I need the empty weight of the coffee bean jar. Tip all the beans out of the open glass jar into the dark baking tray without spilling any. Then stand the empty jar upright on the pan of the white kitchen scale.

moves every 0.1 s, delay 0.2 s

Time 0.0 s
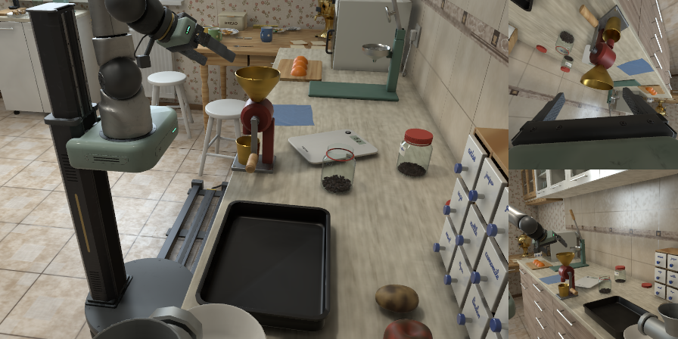C529 R480566496573558536441528576110e401498550

hold
B500505500
B500518500
B500534500
B500545499
B500547499
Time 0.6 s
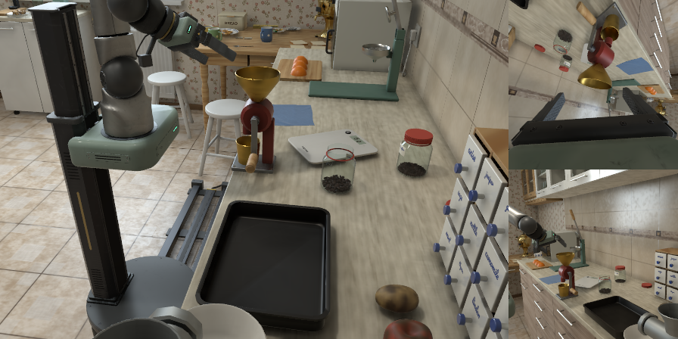C529 R481566502573558536441528576110e403498557

B500541500
B500527500
B500511500
hold
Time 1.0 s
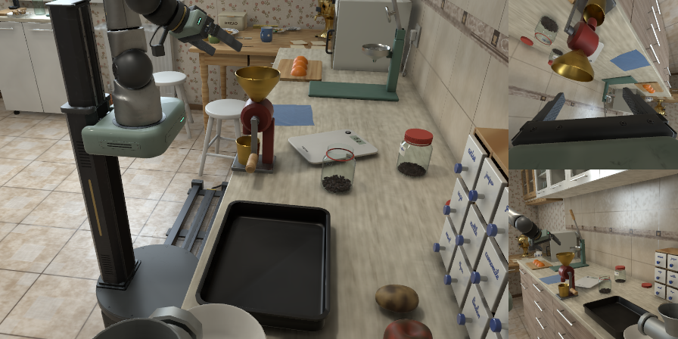C529 R484566521573558536441528576110e405498575

hold
hold
hold
hold
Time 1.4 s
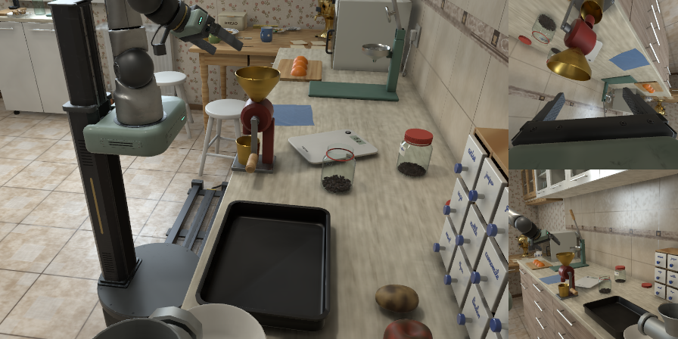C529 R484566520573558536441528576110e405498575

hold
R505496499497499502500
R512492498494499504500
R521488498491498507500
R528484498487497509500
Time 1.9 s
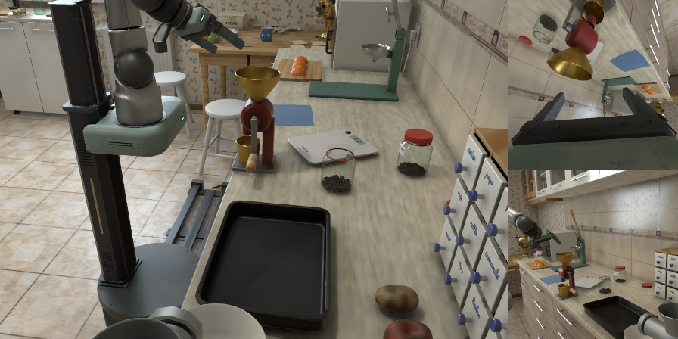C529 R486565520571562534439529574110e405498575

R533484497485497510500
R535486497485497511500
R537490497485497511500
R538493498485497511500
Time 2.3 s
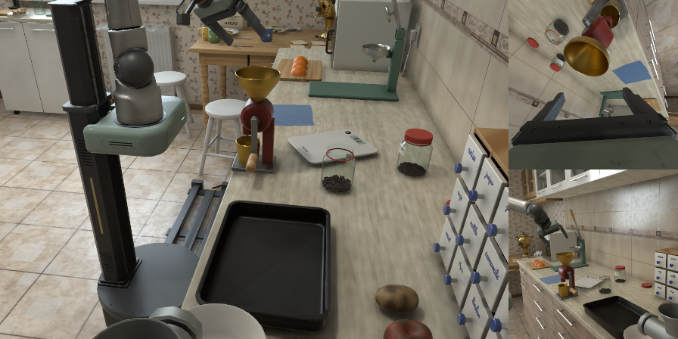C529 R500558518559578522431534564110e408498573

R539496498484497510500
R539500498484497510500
R539505498484497510500
R539509497484497510500
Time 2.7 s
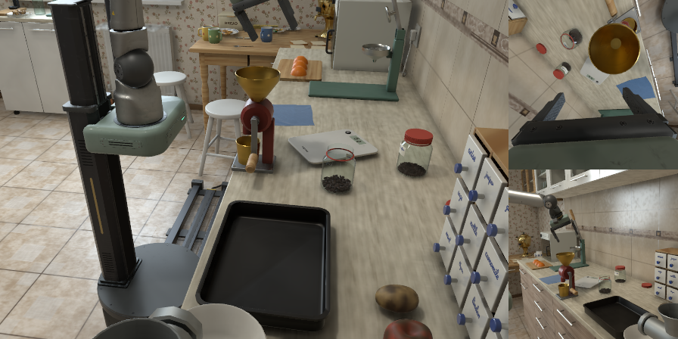C529 R517556517544590505422535552110e417498567

R537513497485497511500
R535517497485497511500
R533522496484497510500
R530524496484497510500
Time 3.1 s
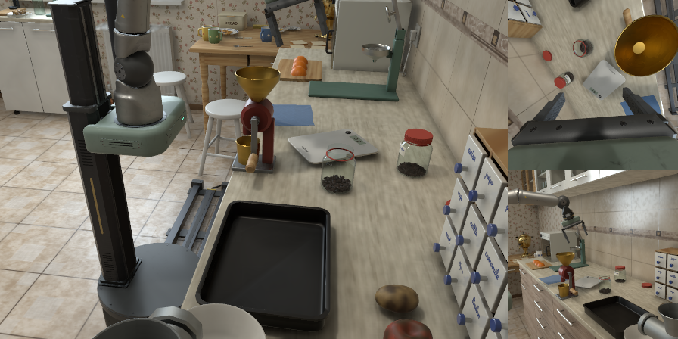C529 R533562516529595485414532541110e433501559

R527527495484497511500
R525531494484497511500
R522533493485497510500
R518534492485497510500
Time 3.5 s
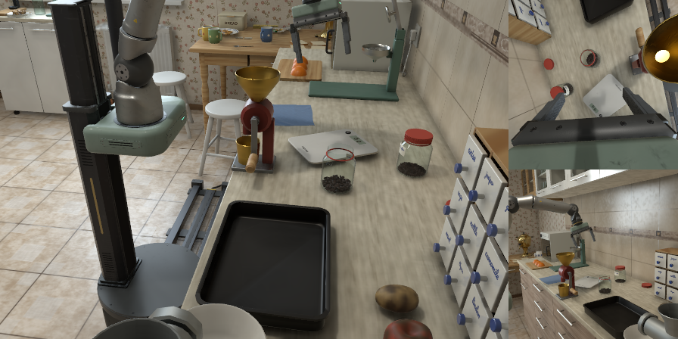C529 R546574514514592464408526529110e450507556

R514535492484497511500
R512537492484497511500e533521503
R509538491485497511500
R506537489485497511500
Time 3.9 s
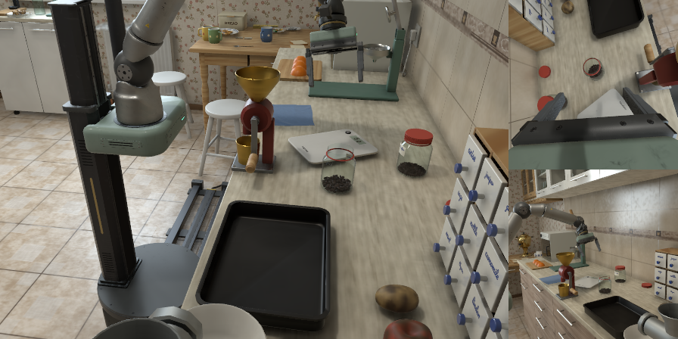C529 R552589511502583444403516520110e465516557

R504536490485496510500
R502535491486497510500
R500527492489498508500
R500518495492498505500
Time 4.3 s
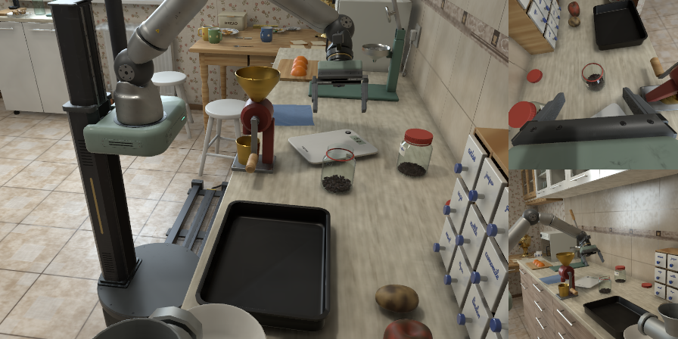C529 R554605506493568427401504513110e478526560

R499508498496499502500
R499502499
hold
hold
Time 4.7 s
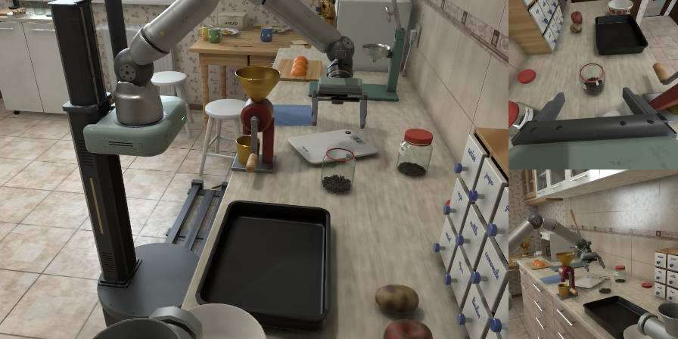C529 R554610505491562422401500511110e481530562

R500507494
R499515486
R498522477
R497527471
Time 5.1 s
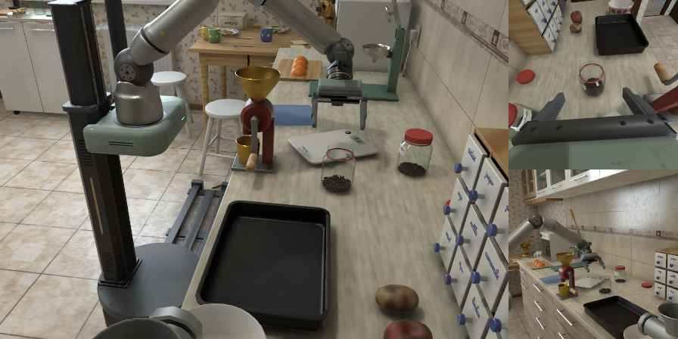C529 R554613502491562422401500511110e482531561

R496529468e508515482
R496527468
R497523471
R498519476
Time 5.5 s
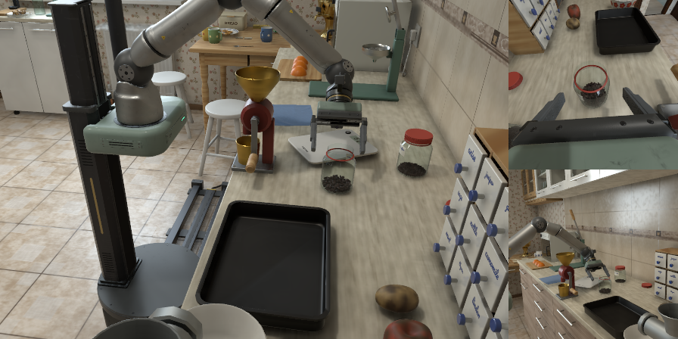C529 R552625488491562422401500512110e486538554

R498514483
R499508490
R499503496
hold
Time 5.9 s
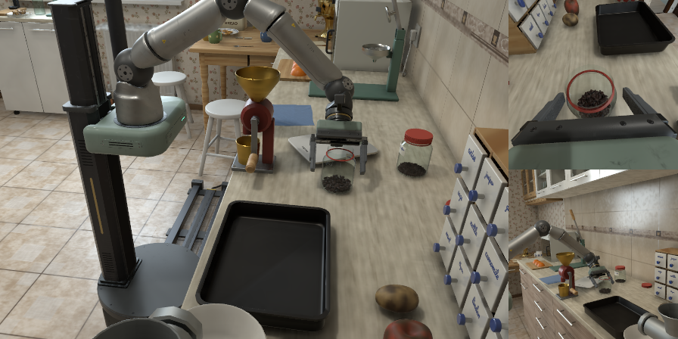C529 R552631480491562422401500511110e488542550

hold
R500500500
R500500500500500500460
R500500500500500500460
R500500500500500500460
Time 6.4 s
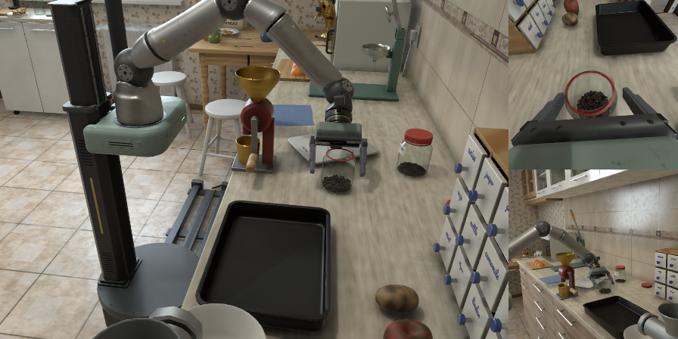C529 R551631480491562422401500511102e488542550

R500500500500500500460
R500498500500500500490
R500490499500500500490
R499478498500501499490
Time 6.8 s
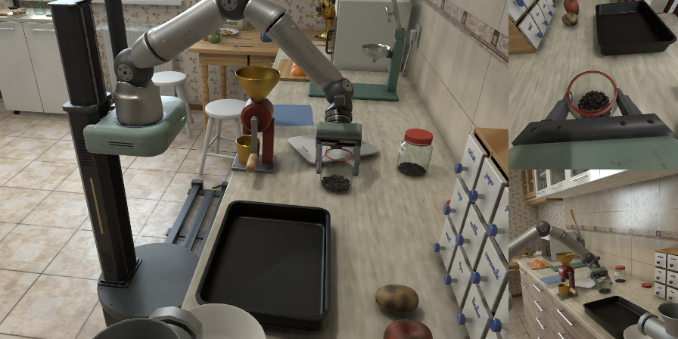C529 R552631480491562422401500511079e488542550

R498467494502504496500
R497461490504507492500
R495468485506509489500
R494479481507510487500
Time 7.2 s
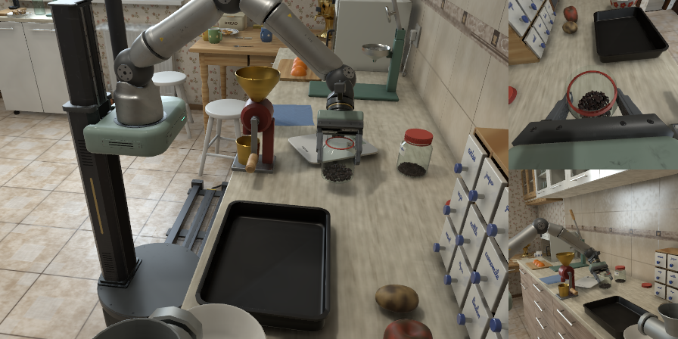C529 R551619477491565425402506517079e483535549

R494488477507511487500
R493492475507511487500e488496479
R493496475508511487500
R492499474508510486500
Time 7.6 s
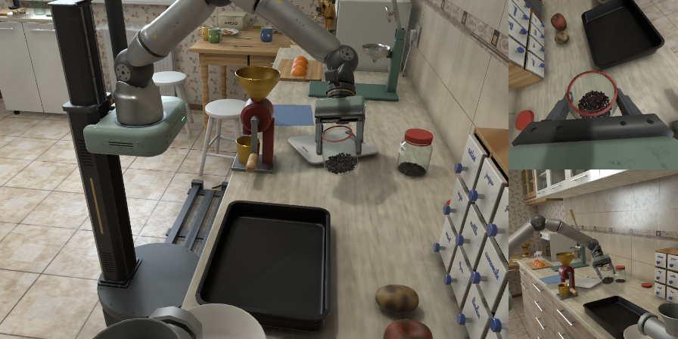C529 R548612468493574434409522534079e477532541

R493501474508510486500
R493502474508510487500
R493503474509509487500
R493503475509509487500
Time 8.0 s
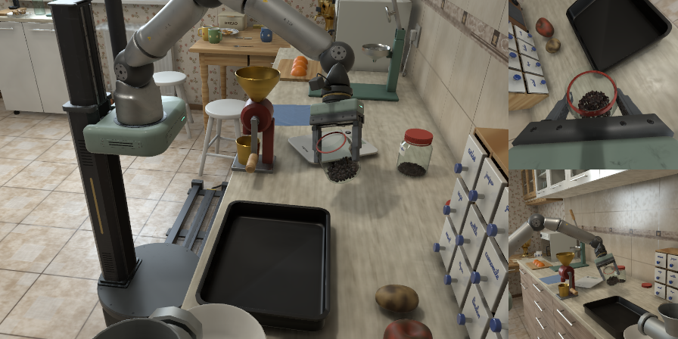C529 R545613456499583444421534552079e472532532

R493502474509509486500
R494504474509509486500
R494504473509508486500
R494505473510507486500
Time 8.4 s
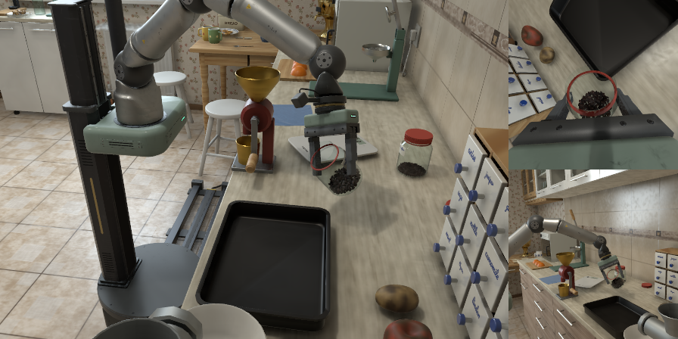C529 R542614445510589456437540567079e466534522

R494505473510508486500e481511470
R494505473509507486500e480513471
R494505473509506485500
R494505473510506485500
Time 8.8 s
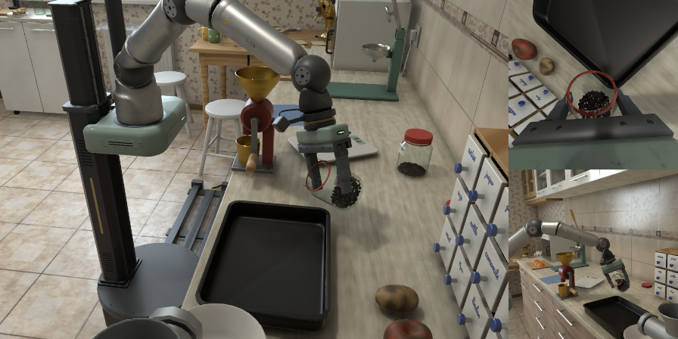C529 R539617433525591467454541579079e459539509

R494505472510506485500
R495507472510505485500
R495507473509505485500
R494507474509504485500
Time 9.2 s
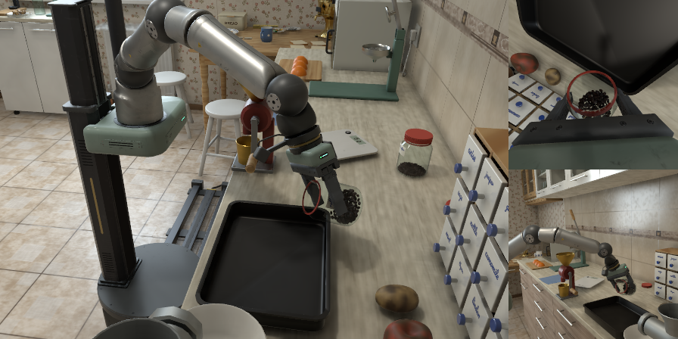C529 R537620421543588478471536588079e451548497

R495505479507503487500
R496504485505502491500
R499502493502501496500
hold
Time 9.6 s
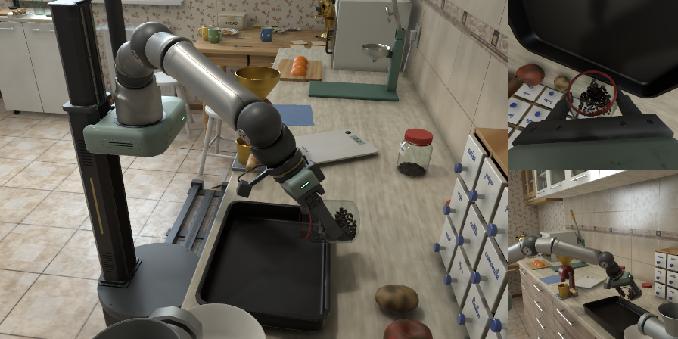C529 R535622412557581485481531593079e445559489

hold
hold
R499500500502501497500
R499500500504502493500
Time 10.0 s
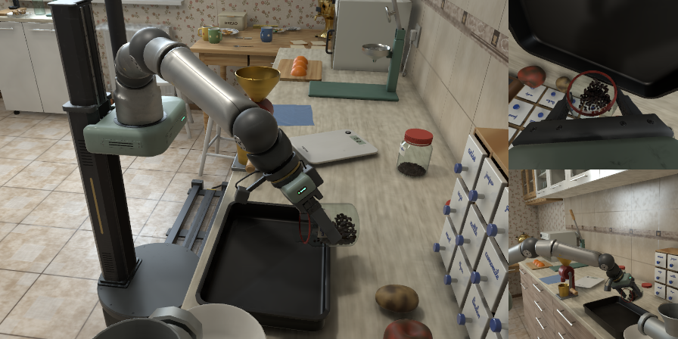C529 R535623411558580485482531593079e445560489

R498500499506502489500
R498499500508502485500
R496497499508502483500
R495495499508501483500
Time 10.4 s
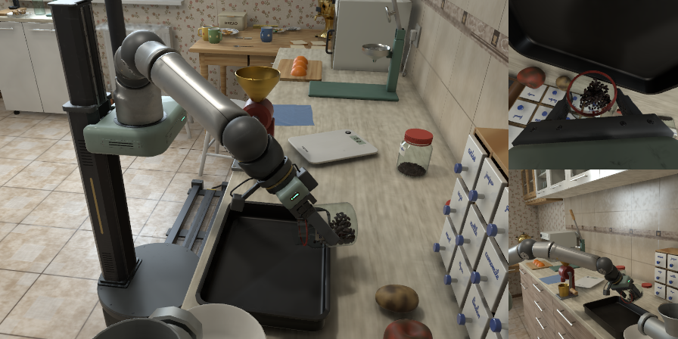C529 R534623411569571490489525596079e438562485

R496493499508501484500
R495493499507501484500
R495493500506500484500
R495493500505500485500e476521491
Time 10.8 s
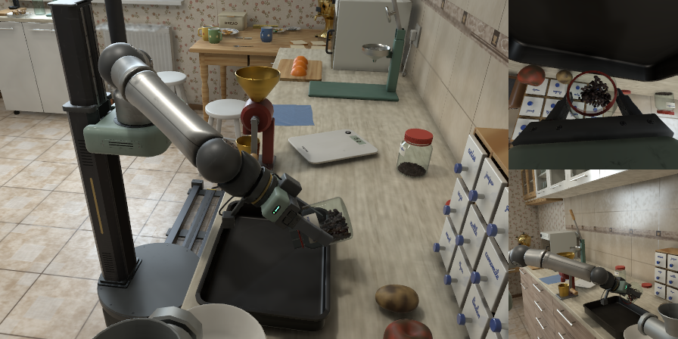C529 R532620410585553495496515599079e426568481

R495494499505500487500e480521493
R495495499504500488500
R496496500503500489500
R496496500503499490500
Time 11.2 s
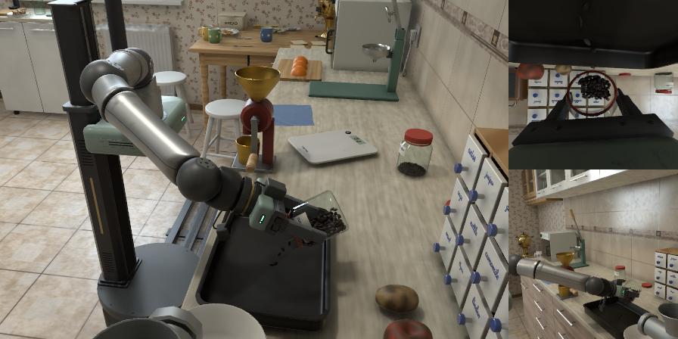C529 R530618410594535498499509600079e418577478

R495496500503499490500
R495496500503500490500
R495497500502500490500
R496497500502499490500
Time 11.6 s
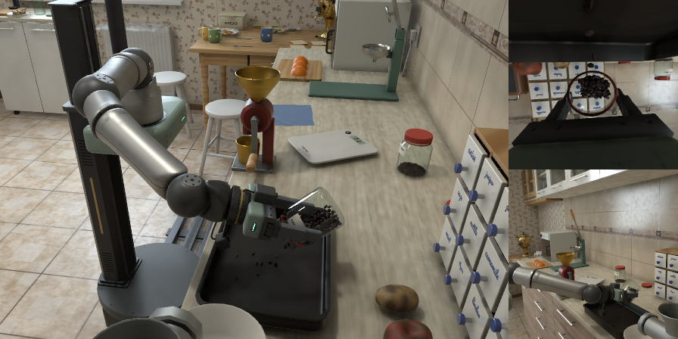C529 R528616410598521500499504600079e413584476

R495497499502499490500
R495496500502499490500
R495497500502500490500
R494497500501500490500
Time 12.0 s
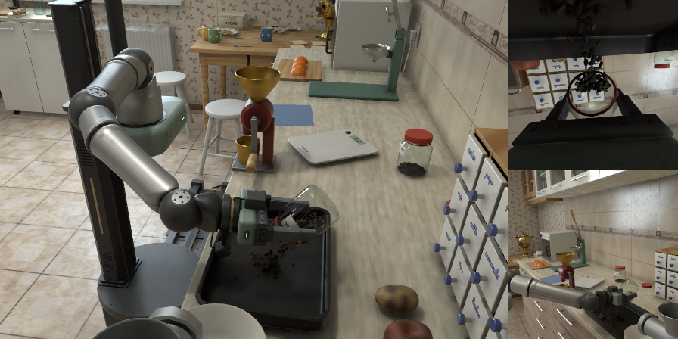C529 R526615410600506502498502600079e410592476

R492495500501499490500
R492494500501499490500
R492492500501500489500
R492490500501500489500
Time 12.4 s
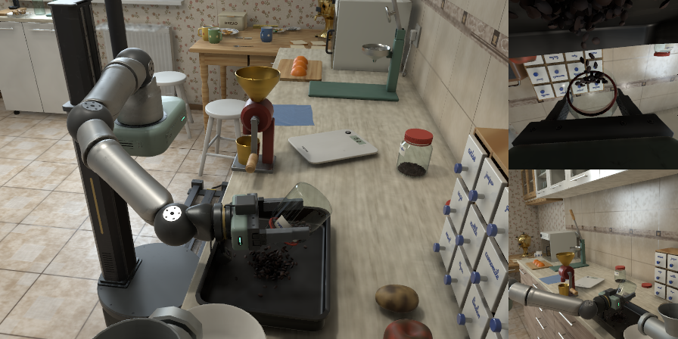C529 R523613410600491502498500600079e408599476

R491487500501500488500
R490484500500500486500
R488480500500500485500
R488479500500500485500
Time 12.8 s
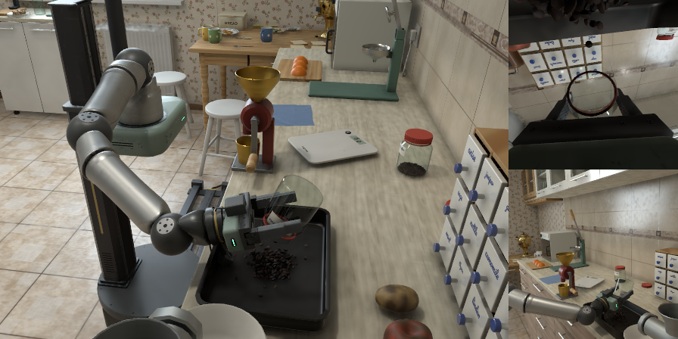C529 R519607410596472502498500600079e406606477

R489478500500500486500
R491480499500500487500
R494485500501500491500
R497490500501500494500e502508502
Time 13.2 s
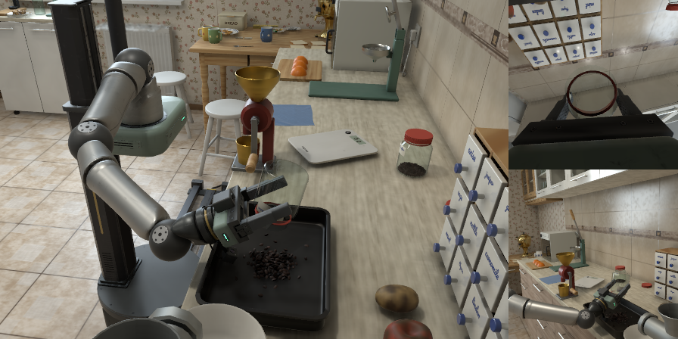C529 R514598409588453502498500600079e406611478

R498495500
R500499500
hold
hold
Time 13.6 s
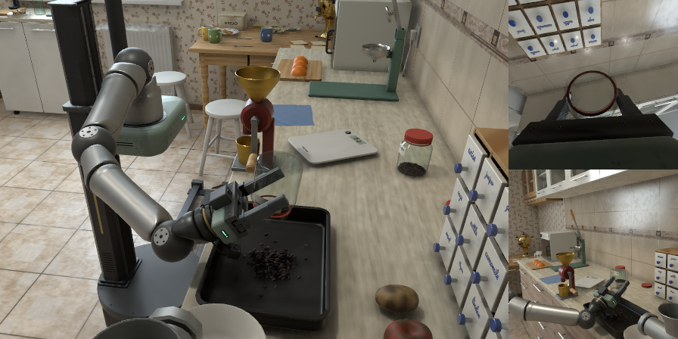C529 R513596409586448502498499600079e407613478

hold
R501498502499500504500
R503496504499500508500
R504493507500499513500
R506491510500499517500
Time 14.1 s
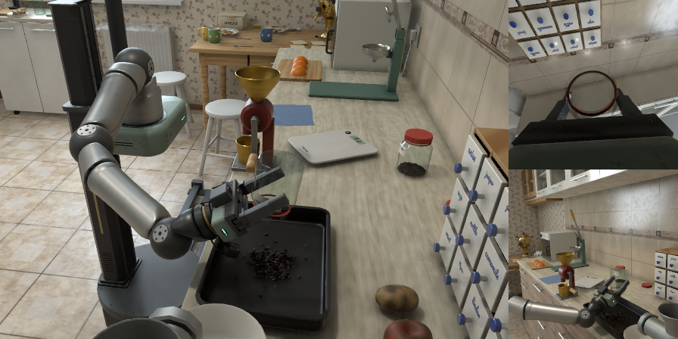C529 R514595410588453502498500600079e404610478

R506489513499500519500
R506489515499500520500
R506488517499500520500
R507488518499499519500
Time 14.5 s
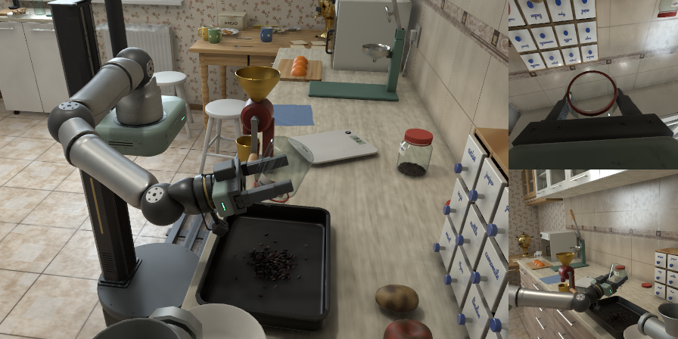C529 R517591415598479503497500600079e395593477

R508488520497499519500
R508489521496499519500
R507489523495499518500
R508489524495498518500
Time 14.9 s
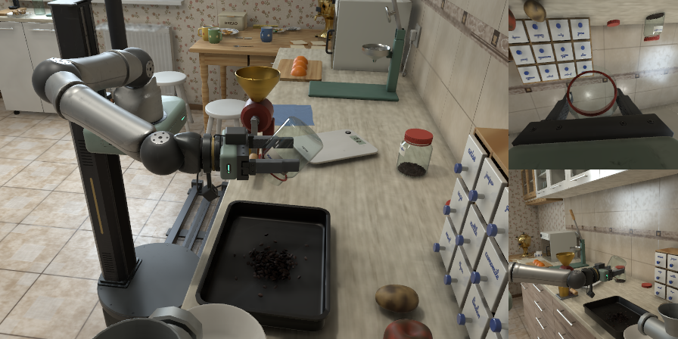C529 R520586424600509504496503600079e394568481

R508490525493497518500
R508490526492497517500
R508491526492497517500e519458523
R508492526491496516500e521462524
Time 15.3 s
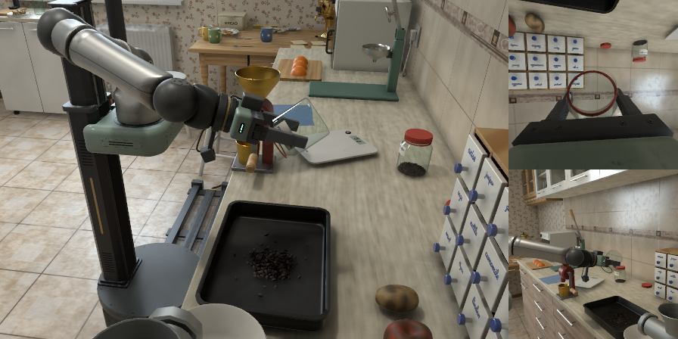C529 R523582435594535505491511599079e400545490

R508492526490495515500e522464526
R508492527490495515500e523466527
R508493527489495515500e522470527
R508494527488494514500
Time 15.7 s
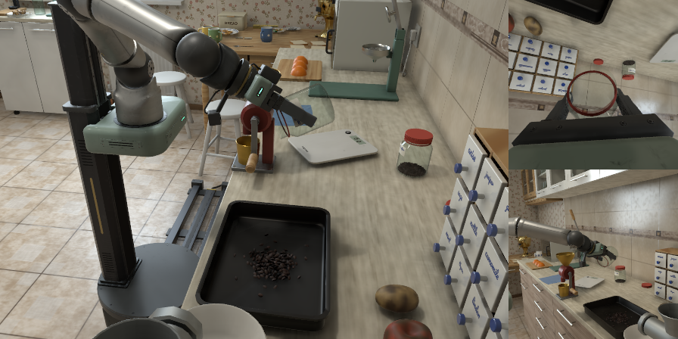C529 R527579446582557504481522596079e410529501

R507495527488493513500
R508495528488493513500
R508495527487493512500
R508495526487492511500
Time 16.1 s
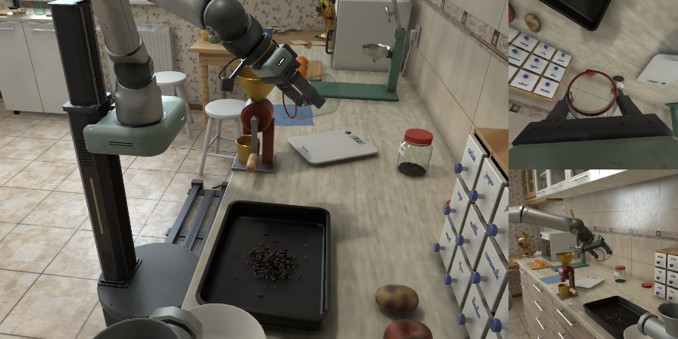C529 R530577458568573499466533588079e419518513

R508496526487491510500
R509496527486491510500
R509496527486491509500
R508497527487491509500
